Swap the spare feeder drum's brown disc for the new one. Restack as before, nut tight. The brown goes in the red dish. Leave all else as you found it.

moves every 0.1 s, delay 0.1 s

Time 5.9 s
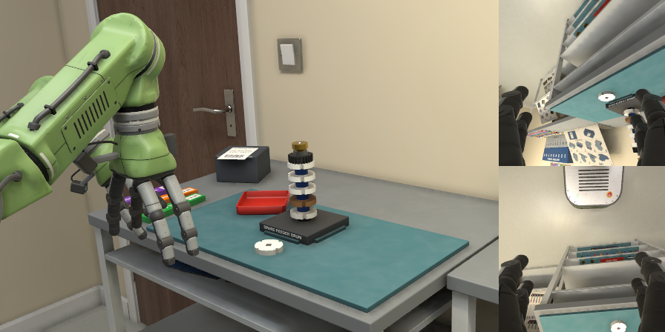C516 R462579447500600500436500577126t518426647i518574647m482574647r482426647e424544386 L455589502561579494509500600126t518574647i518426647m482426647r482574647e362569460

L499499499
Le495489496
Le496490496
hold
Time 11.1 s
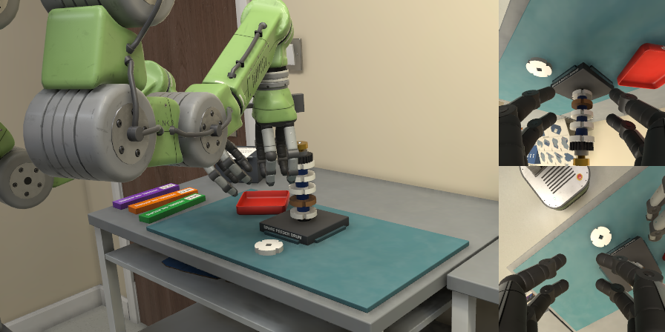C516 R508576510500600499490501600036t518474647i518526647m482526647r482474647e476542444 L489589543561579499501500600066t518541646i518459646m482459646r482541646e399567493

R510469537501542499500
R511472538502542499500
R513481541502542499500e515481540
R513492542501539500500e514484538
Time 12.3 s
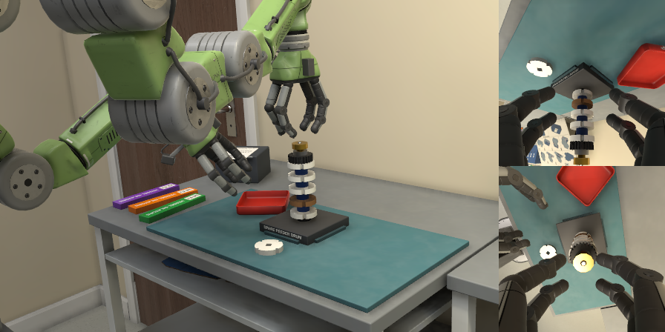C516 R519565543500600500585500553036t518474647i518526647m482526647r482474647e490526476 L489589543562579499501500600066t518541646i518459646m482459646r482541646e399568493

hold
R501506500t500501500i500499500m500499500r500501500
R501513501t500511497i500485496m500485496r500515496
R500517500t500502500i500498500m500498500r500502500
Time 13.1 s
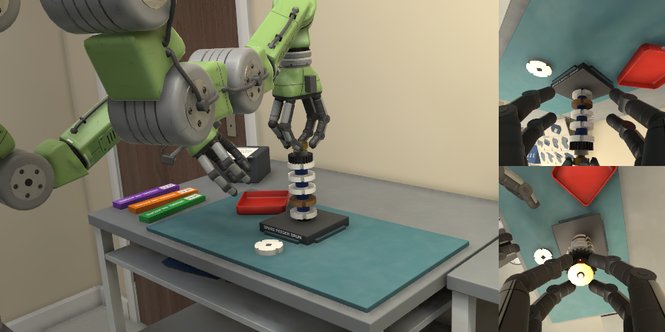C516 R520574544500600500585500553025t518479647i518520646m482520646r482480646e490532476 L489589543562579499501500600066t518541646i518459646m482459646r482541646e399568493

Rt500498500
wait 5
R499499498
hold
hold
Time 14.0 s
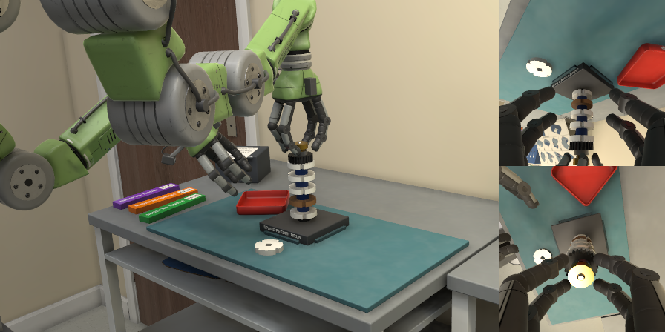C516 R520574544500600500585500553029t518477647i518522647m482522647r482478647e490532475 L489589543562579499501500600066t518541646i518459646m482459646r482541646e399568493

R500499498
hold
Rt500505500i500495500m500495500r500505500
hold
Rt500505500i500494500m500494500r500505500
Rt500505500i500494500m500494500r500506500
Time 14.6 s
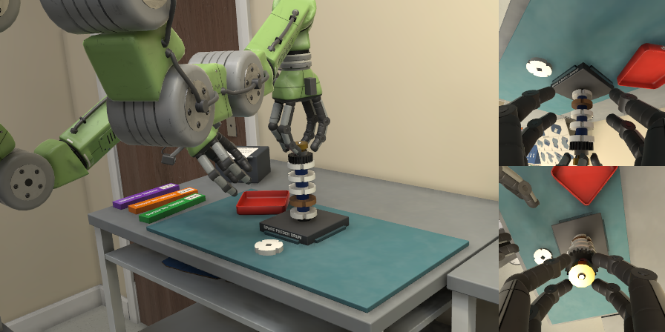C516 R520574543500600500585500553023t518481647i518519647m482519647r482481647e489532475 L489589543562579499501500600066t518541646i518459646m482459646r482541646e399568493

Rt500505500i500495500m500495500r500505500
Rt500505500i500494500m500494500r500506500
Rt500500499i500494500m500494500r500506500
Rt500499500i500500499m500494500r500506500
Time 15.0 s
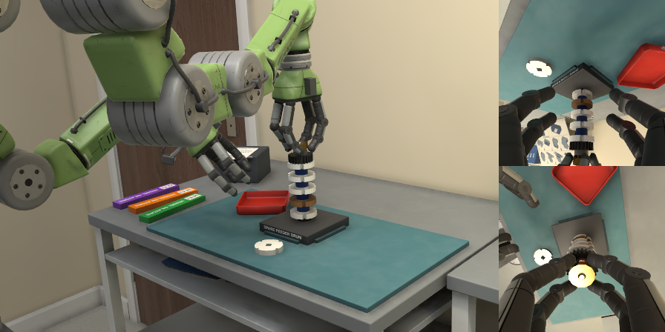C516 R520574543500600500585500553012t518486647i518514647m482513647r482487647e489532475 L489589543562579499501500600066t518541646i518459646m482459646r482541646e399568493

Rm500493499r500501499
Ri500497499m500495499r500503499
Rt500505498i500490497m500493496r500509496
Rt500510496i500484494m500488494r500515494
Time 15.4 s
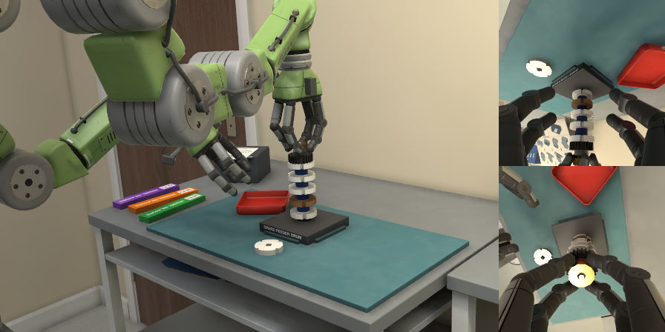C516 R520574543500600500585500553013t519485647i518514647m482509648r482489647e489532475 L489589543562579499501500600066t518541646i518459646m482459646r482541646e399568493

Rt500510495i500483493m500487493r500515493
Rt500506498i500487495m500489495r500512495
R499499499500488500500t499506497i500486494m500488494r500514494
R499498498500466500500t499507497i500484493m500486493r500515493
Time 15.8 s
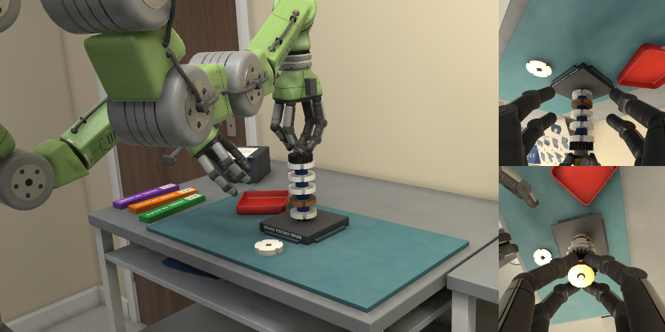C516 R520574543500600500585500553007t519488645i518511646m482507646r482491646e489533475 L489589543562579499501500600066t518541646i518459646m482459646r482541646e399568493

R499498498500449500500t499506498i500486494m500488495r500514494
R499498498500442500500t499505498m500489495r500513494e500486498 Le501499501
R499498498500442500500t499506498i500485494m500488495r500514494
R499499498500442500500t499507497i500483493m500486493r500516493
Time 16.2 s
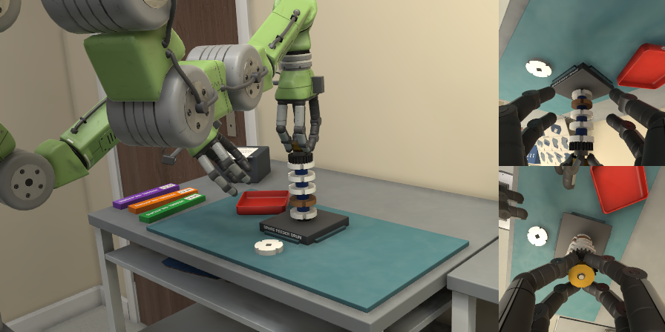C516 R520574543500600500538500593006t519489645i518511646m482507646r482491646e489529475 L489589543562579499501500600066t518541646i518459646m482459646r482541646e399567493

R499499498500442500500t499508496i500483492m500485492r500517492
R499498498500442500500
R499498497500443500500r500516492
R500498497500443500500m500485493
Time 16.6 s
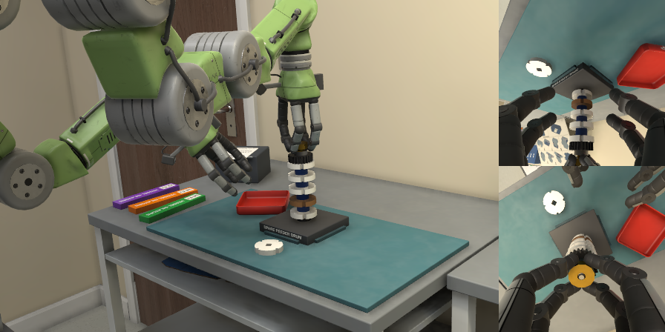C516 R520574544500600500448500585006t519489645i518510646m482507646r482492646e489524474 L489589543562579499501500600066t518541646i518459646m482459646r482541646e399567493

R500498497500442500500e501496500
R500498497500442500500e501499501
R500498497500442500500e501499501
R500498497500443500500e501499501
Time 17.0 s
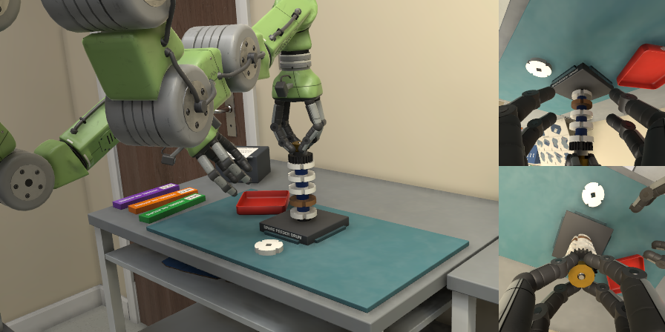C516 R520574544500600500404500529005t519489645i518510646m482507646r482492646e489523474 L489589543562579499501500600066t518541646i518459646m482459646r482541646e399568493

R501498497500443500500
R501498497500443499500e501500501 Le501499501
R501498497500442499500e501503500
R501498498500442500500
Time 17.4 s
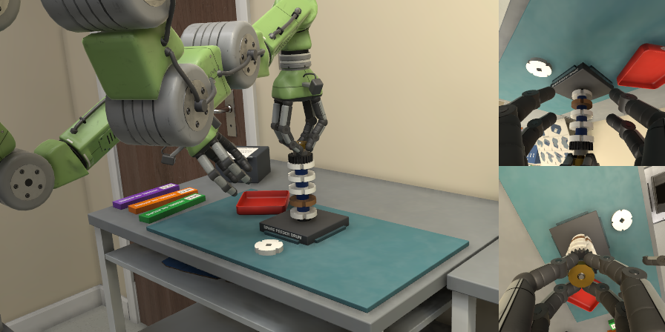C516 R520574544500600500414500449005t519489645i518510646m482507646r482492646e489522474 L489589543562579499501500600066t518541646i518459646m482459646r482541646e399567493

R501498498500442500500e501500501 Le501499501
R502498498501443500500
R501498498501443500500e501501500 Le501499501
R501498498500443500500e501502501 Le501499501
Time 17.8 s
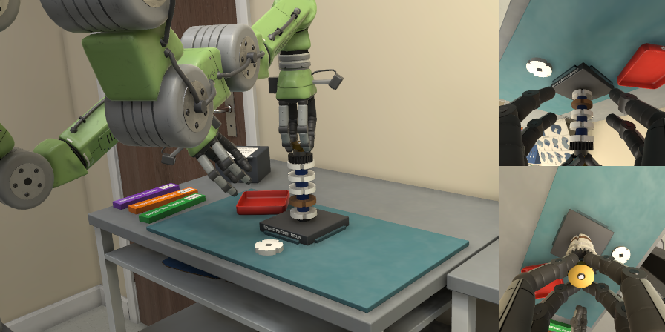C516 R520574543500600500481500402005t519489645i518510646m482507646r482491646e488523473 L489589543562579499501500600066t518541646i518459646m482459646r482541646e399567493

R501498499500442499500
R501498499501442500500e501499501 Le501499501
R501498499501443500500e501502501 Le501498501
R501498499500443500500
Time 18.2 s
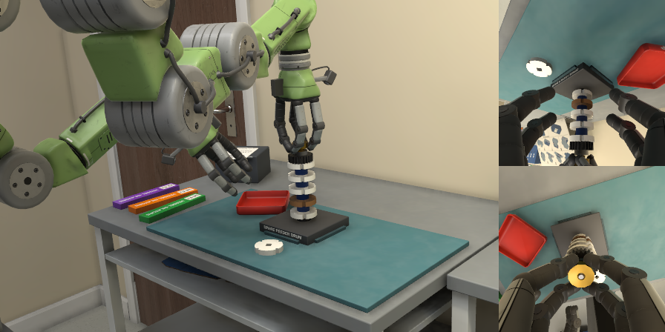C516 R520574543500600500559500420005t519489645i518510646m482506646r482491646e489523473 L489589543562579499501500600066t518541646i518459646m482459646r482541646e399567493

R500498499500455500500
R500498499500476500500
hold
Rt499504499i500488496m500491496r500512495
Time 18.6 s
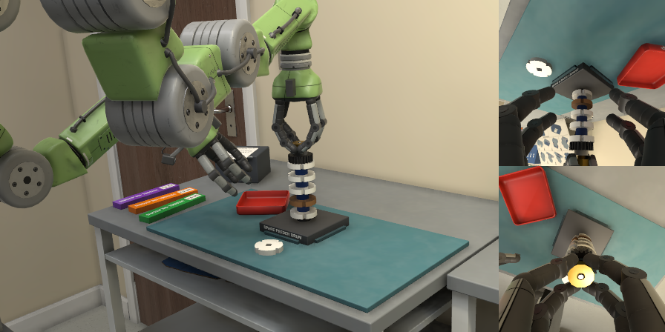C516 R520574543500600500595500468005t519489645i518510646m482506646r482491646e489521473 L489589543562579499501500600066t518541646i518459646m482459646r482541646e398566493

Rt499505498i500488495m500490495
Rt499504498i500489495m500492495r500511495
R499499499501501500500t499500500i500497498m500500499r500502498
Rt499494501i500506500m500509501r500493500
R500499499500501500500t499493501i500509500m500512501r500490500
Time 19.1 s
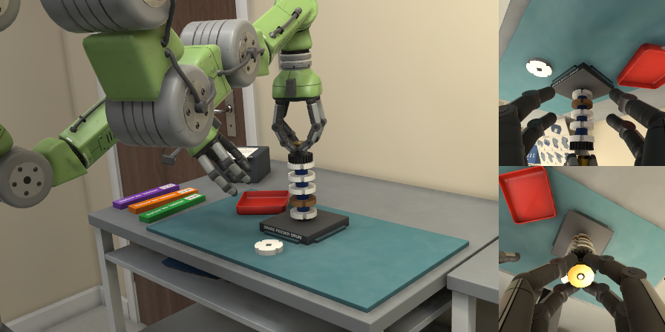C516 R520574543500600500595500468007t519488645i518510646m482508646r482490647e488522473 L489589543562579499501500600066t518541646i518459646m482459646r482541646e398566493

R500499499500502500500t500493501i500509500m500512500r500490500
R499500499500504500500m500508500r500493500
R499500498500516500500t500499500i500502500m500503500r500498500
R499499498500536500500m500500501
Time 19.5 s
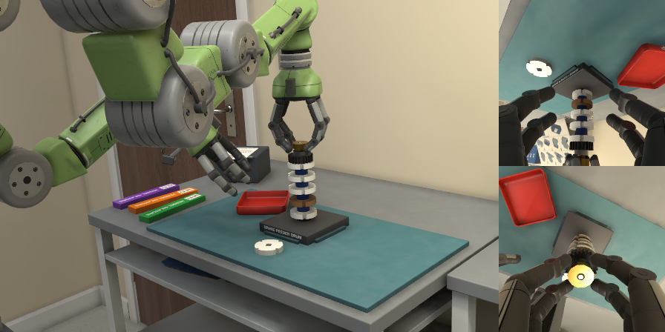C516 R520574543500600500593500463024t519480647i518520646m482520646r482480646e489522473 L489589543562579499501500600066t518541646i518459646m482459646r482541646e398566493

R500499498500551500500t500501500m500499500
R500499499500557500500
R500499499500557500500
R499500499500557500500
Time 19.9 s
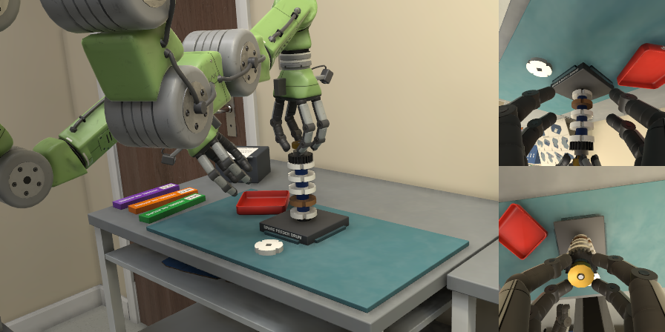C516 R520574543500600500554500416024t518480647i518520646m482520647r482480646e489525474 L489589543562579499501500600066t518541646i518459646m482459646r482541646e398566493

R499500499500557500500
R499499499500557500500
R500499498500557500500
R500499498500557500500
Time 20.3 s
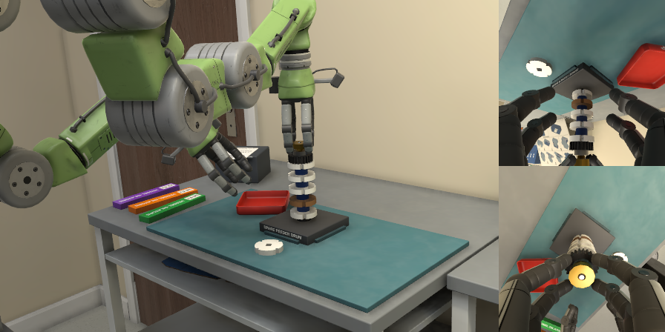C516 R520574543500600500475500403023t519481647i518520646m482520646r482480646e489530475 L489589543562579499501500600066t518541646i518459646m482459646r482541646e398566493

R500499499500557500500
R500499499500557500500
R500500499500557500500e501502503
R500500499500557500500e501498501
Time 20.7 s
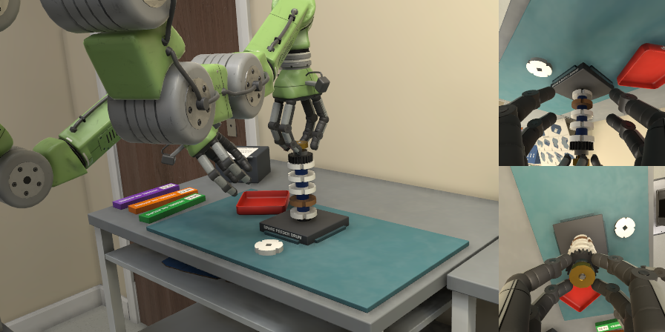C516 R520574543500600500412500453023t519481647i518520646m482520646r482480646e490534476 L489589543562579499501500600066t518541646i518459646m482459646r482541646e398566493

R499499498500557500500
R499499498500557500500e501500501 Le501501501
R500499499500557500500e501498501
R500499499500557500500e501498501
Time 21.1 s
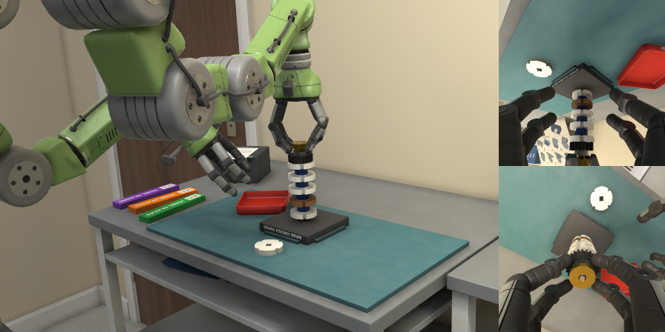C516 R520574543500600500406500533023t519481647i518520646m482520646r482480646e490534476 L489589543562579499501500600066t518541646i518459646m482459646r482541646e398566493

R500500498500557500500e501501501
R500499499500558500500e501500500
R500499498500557500500e501500500
R499498498501557500500e500500501
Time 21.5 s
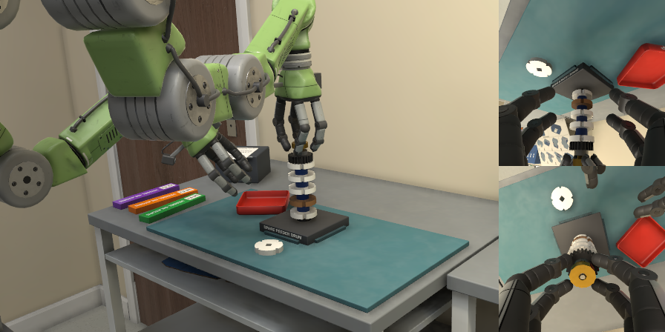C516 R520574543500600499460500592023t519481647i518520646m482520646r482480646e490534476 L489589543562579499501500600066t518541646i518459646m482459646r482541646e398566493

R499499498501557500500e500501500
R499499499500557500500e500500500
R500500499500557500500
R500499499500557500500
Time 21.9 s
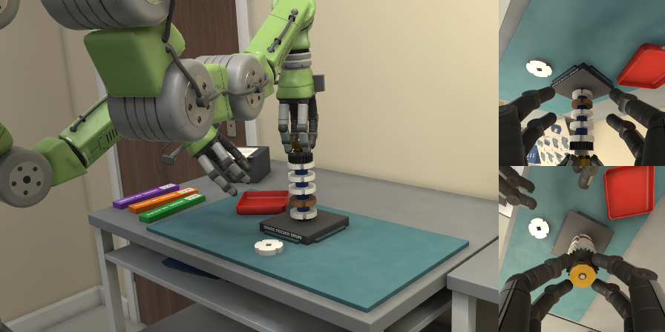C516 R520574543500600500550500587023t519481647i518520646m482520646r482480646e490535476 L489589543562579499501500600066t518541646i518459646m482459646r482541646e398566493

R500499499500545500500
R500499498500523500500
hold
R499499498
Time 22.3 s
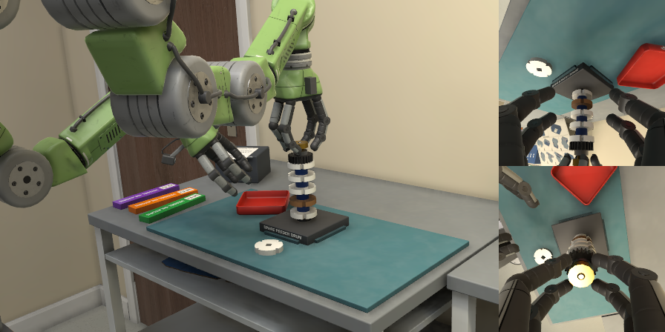C516 R520574543500600500586500551023t519481647i518520646m482520646r482480646e490536477 L489589543562579499501500600066t518541646i518459646m482459646r482541646e398566493

hold
hold
Rt500503500i500498500m500498500r500502500
Rt500505500i500496500m500495500r500504500
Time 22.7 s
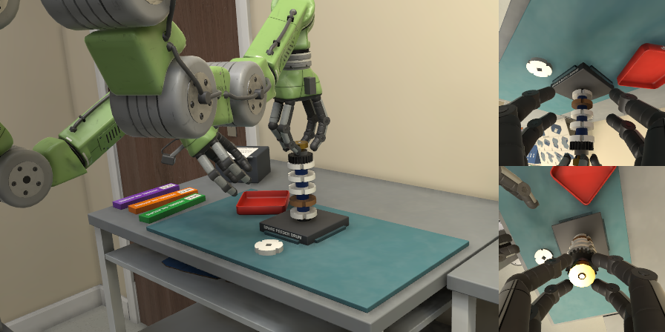C516 R520574543500600500586500551022t519481647i518519646m482519646r482480646e490537477 L489589543562579499501500600066t518541646i518459646m482459646r482541646e398566493

Rt500505500i500496500r500504500
Rt500505500i500496500m500495500r500504500
Rt500505500i500496500m500495500r500504500
Rt500500499i500496500m500495500r500504500
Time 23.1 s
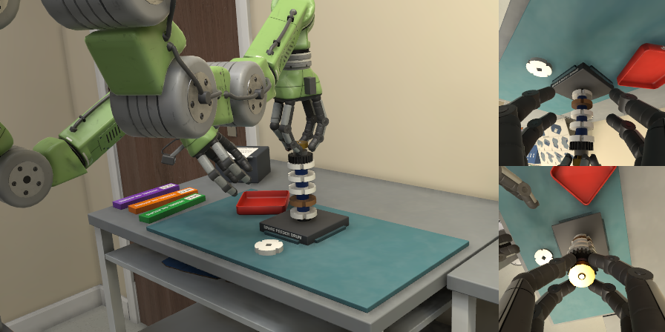C516 R520574543500600500586500551013t519486647i518515646m482514646r482485646e490537477 L489589543562579499501500600066t518541646i518459646m482459646r482541646e398566493

Rt500499499i500501500m500495500r500505500
Rt500499500i500501500m500501500r500505500
Rt500503500i500496499m500497499r500502499
Rt500507498i500490497m500492496r500506497
R500499499500496500500t500509496i500487495m500487494r500509495
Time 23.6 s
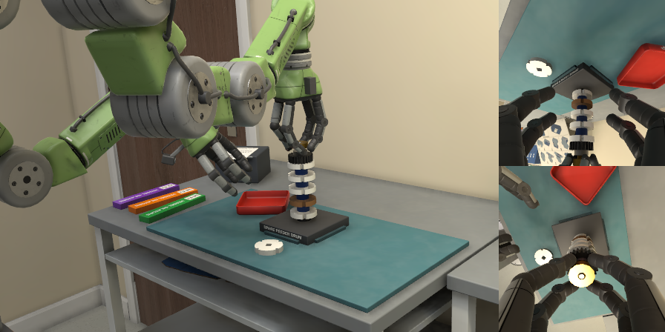C516 R520574543500600500586500551013t519486647i518515647m482512647r482489647e490537477 L489589543562579499501500600066t518541646i518459646m482459646r482541646e398566493

R500499499500477500500m500489495
R499499499501456500500m500491497e499490497 Le501501501
R499498498501445500500t499508497i500489496m500491497r500508497
R499498498500443500500t499508497i500488495m500490496r500510496
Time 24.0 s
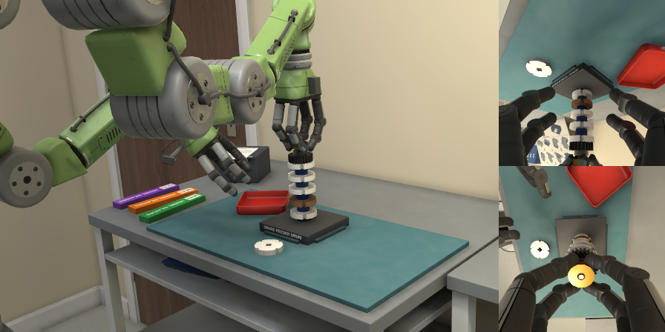C516 R520574543500600500565500576007t519489645i518512646m482508645r482491645e490535476 L489589543562579499501500600066t518541646i518459646m482459646r482541646e398566493

R499498498500443500500t499509496i500486494m500488494r500511495
R499498498500442500500i500485494m500487494r500512495
R499498498500442500500
R499498498500442500500
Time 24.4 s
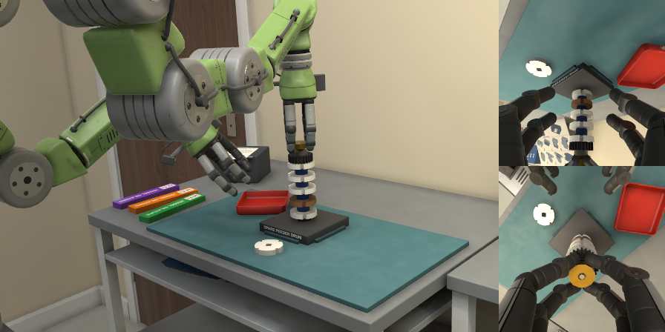C516 R520574544500600500478500597005t519490645i518511646m482507645r482492645e489530475 L489589543562579499501500600066t518541646i518459646m482459646r482541646e398566493

R499498498500442500500
R499498498500442500500
R500498497500443500500
R500498497500443500500
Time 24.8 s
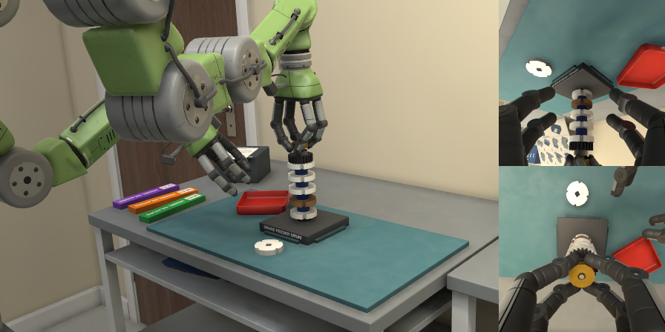C516 R520574544500600500413500549005t519490645i518511646m482507645r482492645e489526474 L489589543562579499501500600066t518541646i518459646m482459646r482541646e398566493

R500498497500442500500
R500498497500442500500
R500498497500442500500e500497501
R501498497500442500500
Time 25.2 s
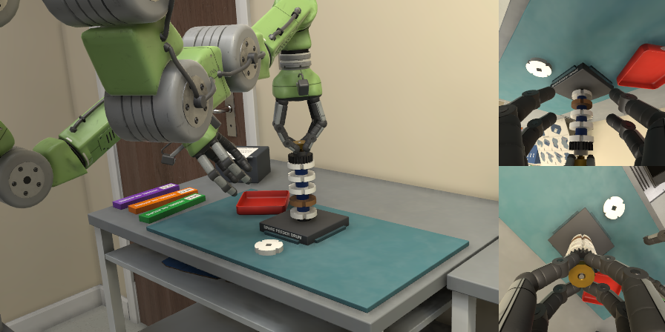C516 R520574544500600500402500478005t519490645i518511646m482507645r482492645e489523474 L489589543562579499501500600066t518541646i518459646m482459646r482541646e398566493

R501498497500443500500e501500500
R501498498501443500500e501501500
R501498498501443499500e501501500
R501498498500442499500e501498500
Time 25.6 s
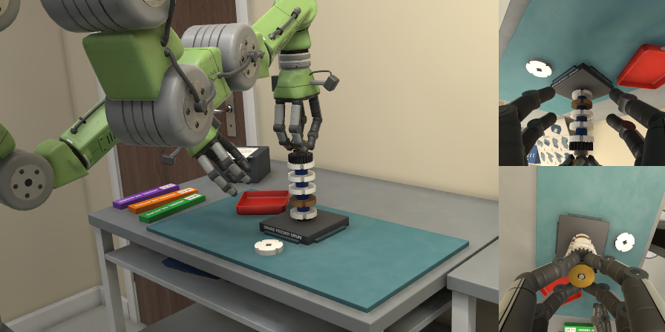C516 R520574543500600500460500408005t520490645i518511646m482507645r482492645e489523473 L489589543562579499501500600066t518541646i518459646m482459646r482541646e399568493

R501498498500442500500e501499500
R501498498500442500500e501499500
R501498498500442500500e501500500
R501498499500442500500e501501500
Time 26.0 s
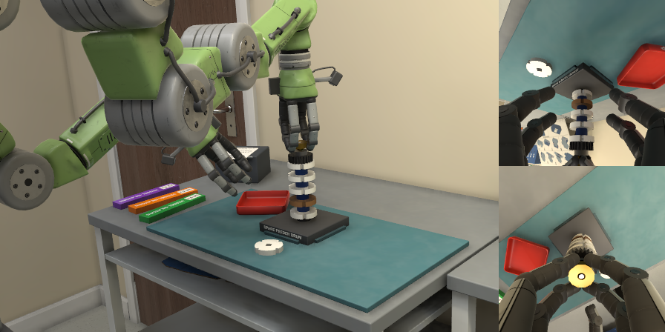C516 R520574543500600500541500409005t520490645i518511646m482507645r482491645e488523473 L489589543562579499501500600066t518541646i518459646m482459646r482541646e399567493

R501498499501443500500e501500500
R501498499501446500500e501500500
R500498499500465500500
R500498499
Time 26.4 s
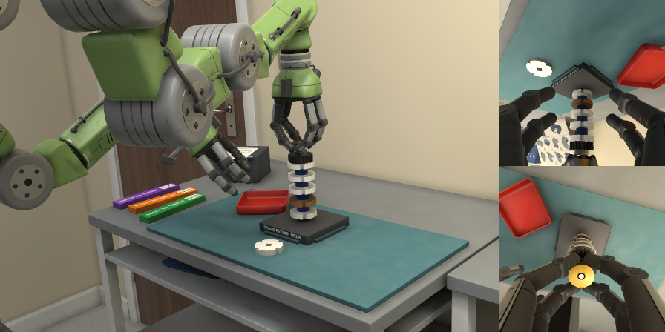C516 R520574543500600500591500458005t520490645i518511646m482507645r482491645e489523473 L489589543562579499501500600066t518541646i518459646m482459646r482541646e399567493

R500498499500498500500
hold
hold
Ri500487494m500489494
Rt499504498i500492496m500494497r500507497
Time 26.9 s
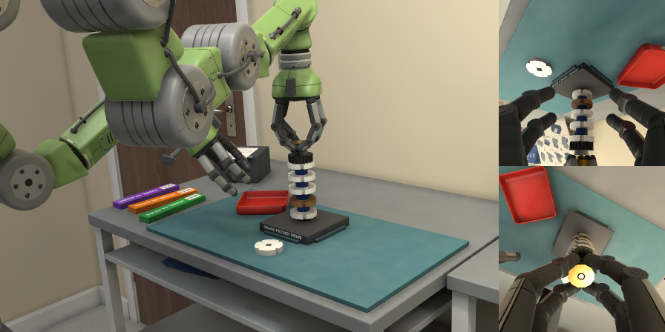C516 R520574543500600500595500469005t520490645i518511646m482507645r482491645e489523473 L489589543562579499501500600066t518541646i518459646m482459646r482541646e399568493

R500498499500501500500t499496500i500501499m500505500r500497500
R500498499500502500500t499491501i500508501m500512501r500490501
R500498499500503500500t499491501i500509501m500513501r500490501
R499500499500508500500t499493501i500509501m500511501r500491501
R499500499500526500500t500498501i500504501m500504501r500495501
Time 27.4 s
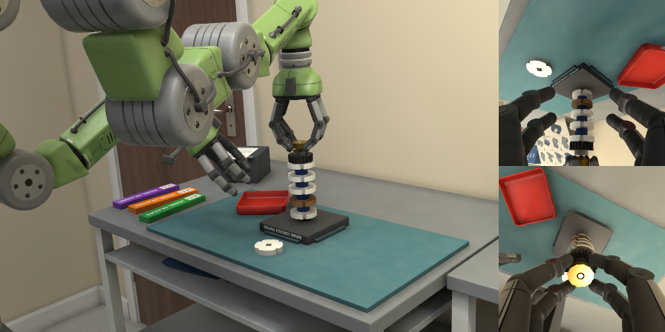C516 R520573543500600500594500465021t519481646i518518646m482518646r482482646e489522474 L489589543562579499501500600066t518541646i518459646m482459646r482541646e399568493

R499500498500545500500i500501500r500499500
R499499498500555500500t500501500i500499500m500499500
R499500498500557500500r500501500
R500500499500557500500
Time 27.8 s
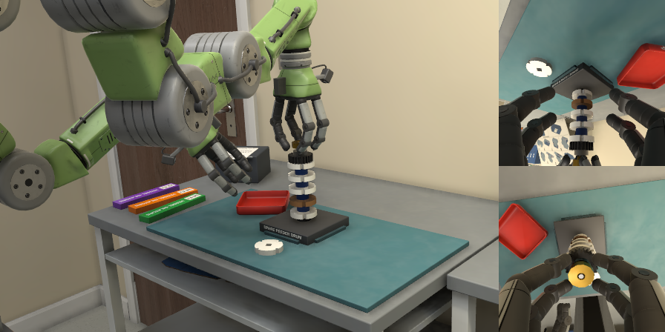C516 R520573543500600500554500416024t519480647i518520647m482520647r482480646e489526474 L489589543562579499501500600066t518541646i518459646m482459646r482541646e399568493

R500500499500557500500
R500499499500557500500
R499499498500557500500
R499499498500557500500
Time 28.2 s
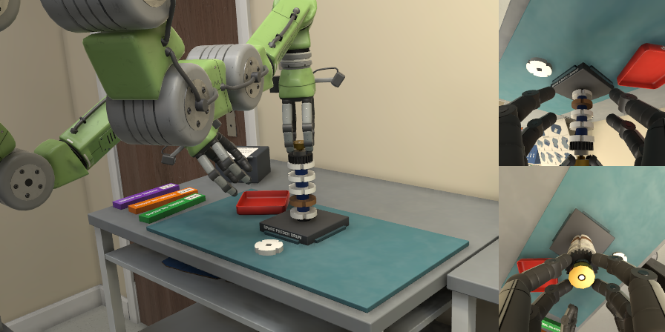C516 R520573543500600500475500403023t518480647i518520647m482520647r482480647e489530475 L489589543562579499501500600066t518541646i518459646m482459646r482541646e399568493

R499499499500557500500
R500499499500557500500e501502504
R500500499500557500500e501499501
R500500498500557500500
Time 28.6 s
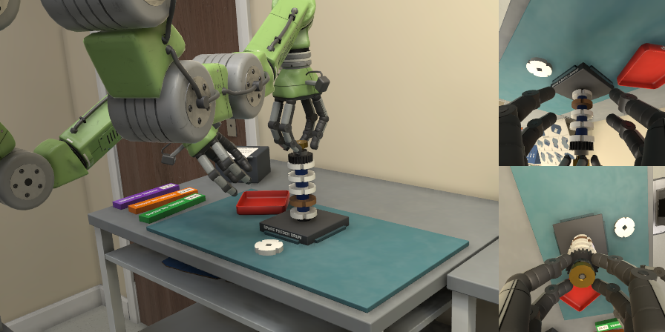C516 R520573543500600500412500453023t518480647i518520647m482520647r482480647e490533476 L489589543562579499501500600066t518541646i518459646m482459646r482541646e399567493

R499500498500557500500e501499501 Le501501501
R499498499500557500500
R499499499500557500500e501497501 Le501501501
R500499499500557500500
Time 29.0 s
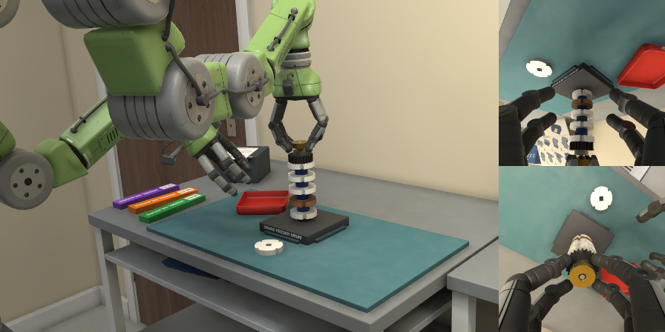C516 R520573543500600500405500532023t518480647i518520647m482520647r482480647e490533476 L489589543562579499501500600066t518541646i518459646m482459646r482541646e399567493

R500499498500558500500e501498500 Le501501501
R500499498500558500500e501499501
R500499498500557500500e501499500
R500499499500557500500e501500501
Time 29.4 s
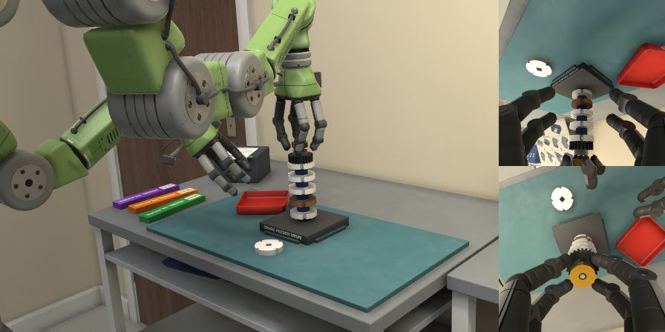C516 R520573543500600499470500595023t518480647i518520647m482520647r482480647e490533476 L489589543562579499501500600066t518541646i518459646m482459646r482541646e399568493

R500499499501557500500e501500500
R499500499501557500500
R499499498500557500500
R500499498500557500500
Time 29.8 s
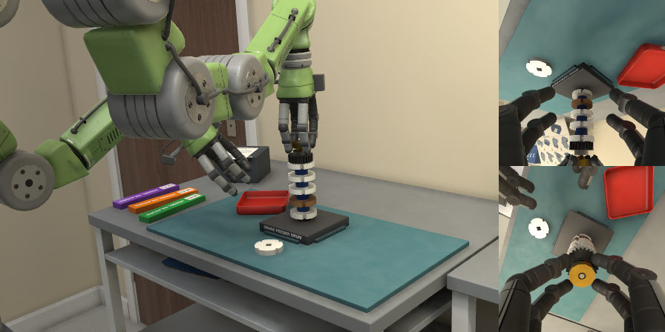C516 R520573543500600500541500591023t518480647i518520647m482520647r482480647e490534476 L489589543562579499501500600066t518541646i518459646m482459646r482541646e399568493

R500499499500553500500
R500500499500534500500
Re499495498 Le500496500
R499499498500502500500e499493498 Le500497500
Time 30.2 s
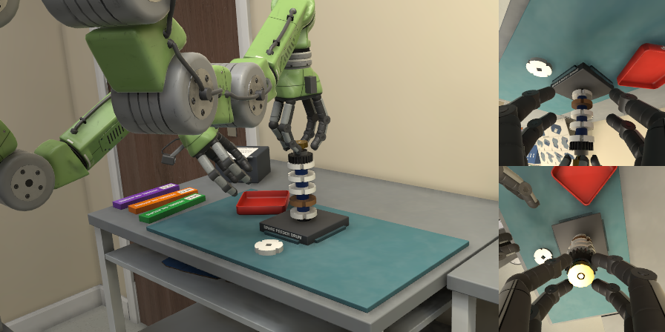C516 R520573543500600500586500551023t518480647i518520647m482520647r482480647e490537477 L489589543562579499501500600066t518541646i518459646m482459646r482541646e399568493

hold
hold
Rt500503500i500497500m500497500r500503500
Rt500506500i500495500m500495500r500505500
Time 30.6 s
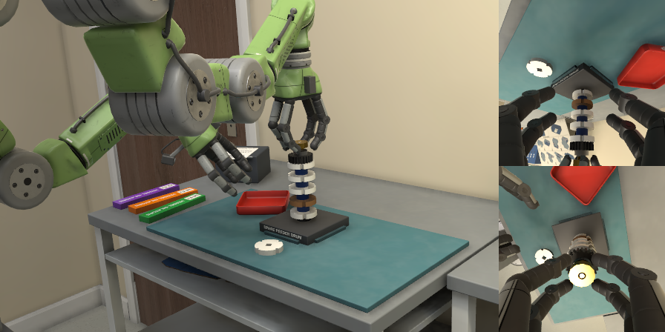C516 R520573543500600500586500551023t518480647i518520647m482520647r482480647e490535477 L489589543562579499501500600066t518541646i518459646m482459646r482541646e399567493

Ri500495500m500495500r500505500
Rt500506500i500495500m500495500r500505500
Rt500506500i500495500m500495500r500505500
Rt500500499i500495500m500495500r500505500
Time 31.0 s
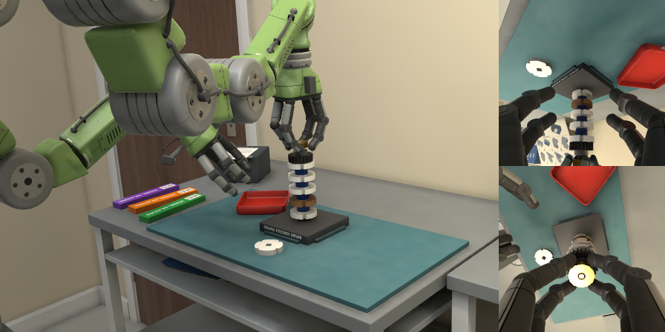C516 R520573543500600500586500551011t518487647i518514647m482514647r482486647e490535477 L489589543562579499501500600066t518541646i518459646m482459646r482541646e399567493

Rt500499499i500500499m500495500r500501500
Rt500506498i500494498m500496498r500505498
Rt500511497i500489496m500491496r500510496
Rt500511496i500487495m500490495r500512494
R500499498500496500500r500511495
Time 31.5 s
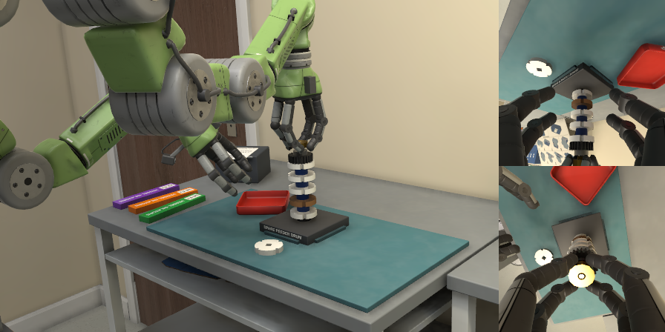C516 R520573543500600500586500551008t519489647i518512647m482511646r482489647e490535477 L489589543562579499501500600066t518541646i518459646m482459646r482541646e399567493

R500499498500477500500t499508497r500509496
R500499499501456500500m500491496r500508497
R500498498501445500500i500488495m500491496r500509497
R500498498500442500500t499508496i500487494m500489495r500511495
